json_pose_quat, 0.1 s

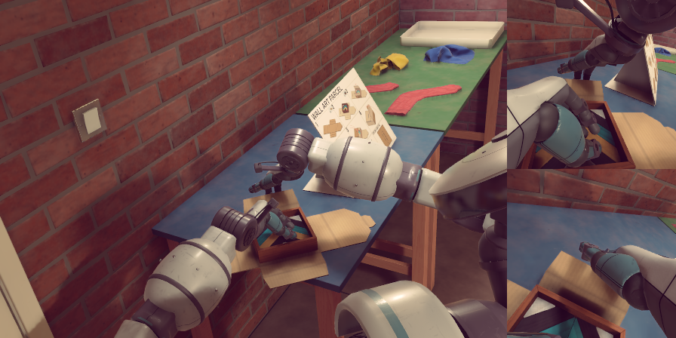R 911 157 39, -9 12 -99, 100 -2 -9, 0, tips 83 118 99, 34 102 130, 7 105 137. L 790 162 51, 11 -66 -75, -99 -8 -8, 12, tips 21 -43 153, 30 -72 155, 5 -78 156. Base. Camera -302 390 847, 87 -13 -47, -22 -97 -13
{"right": {"position": [0.911, 0.157, 0.039], "rotation": [0.075, -0.714, -0.696, -0.010], "gripper": 0.000, "thumb": [0.083, 0.118, 0.099], "index": [0.034, 0.102, 0.130], "middle": [0.007, 0.105, 0.137]}, "left": {"position": [0.790, 0.162, 0.051], "rotation": [0.213, 0.678, -0.643, 0.285], "gripper": 0.012, "thumb": [0.021, -0.043, 0.153], "index": [0.030, -0.072, 0.155], "middle": [0.005, -0.078, 0.156]}, "base": [0.000, 0.000, 0.000]}

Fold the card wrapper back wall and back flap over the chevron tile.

{"right": {"position": [0.883, 0.154, 0.064], "rotation": [0.107, -0.713, -0.692, -0.037], "index": [0.034, 0.100, 0.130]}, "left": {"position": [0.789, 0.162, 0.041], "rotation": [0.220, 0.681, -0.641, 0.278], "index": [0.030, -0.073, 0.155], "middle": [0.004, -0.077, 0.157]}}
